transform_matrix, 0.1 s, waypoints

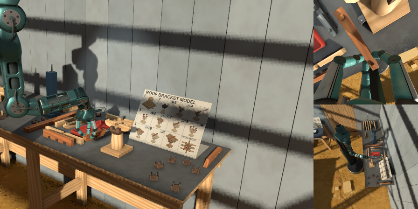R 369 168 94, 8 7 -99, -27 -96 -9, 17, tips 0 -13 150, 22 13 153, -10 6 150. Base. Camera 342 -1267 696, 24 93 -29, 97 -23 7
matrix: 0.960 -0.269 0.075 0.369 -0.274 -0.959 0.073 0.168 0.053 -0.090 -0.995 0.094; gripper: 0.017; thumb: 0.000 -0.013 0.150; index: 0.022 0.013 0.153; middle: -0.010 0.006 0.150
base: 0.000 0.000 0.000

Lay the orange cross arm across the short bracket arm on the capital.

matrix: 0.960 -0.268 0.080 0.361 -0.273 -0.959 0.071 0.175 0.057 -0.090 -0.994 0.145; gripper: 0.002; thumb: 0.000 -0.008 0.147; index: 0.005 0.003 0.145; middle: -0.001 0.001 0.144
base: 0.001 0.000 0.000
